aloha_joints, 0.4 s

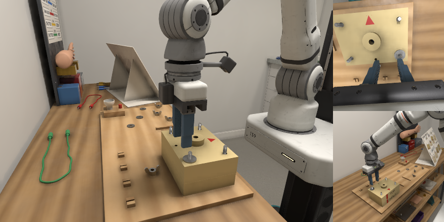R joints -18 21 105 0 54 20, 536 155 124, 0 0 -100, 2 100 0, 38. Torso joints 467. Camera 692 520 328, -30 -89 -35, -95 32 0
[-0.316, 0.372, 1.833, -0.002, 0.939, 0.341, 0.34, 0.467]

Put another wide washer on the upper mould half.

[-0.122, 0.361, 1.849, -0.001, 0.934, 0.146, 0.34, 0.467]
